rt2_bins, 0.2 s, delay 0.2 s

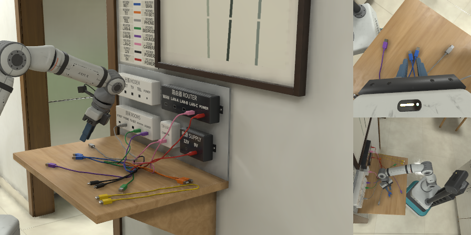R 334 412 83, -47 8 -88, 17 99 1, 23. Base. Camera 754 -1305 564, -6 97 -23, 100 6 0

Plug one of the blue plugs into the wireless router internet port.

0 128 128 127 128 128 128 202 128 128 128
